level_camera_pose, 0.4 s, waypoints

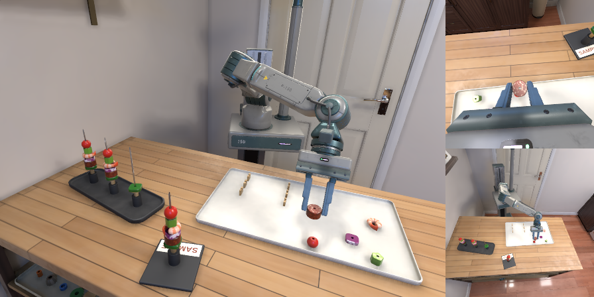R 214 354 458, -22 82 -53, -92 0 38, 31. Camera 471, 1 42 91, 100 -3 0
R553589365478582447408500538031

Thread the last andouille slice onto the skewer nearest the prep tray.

R528582373463582455423500564031
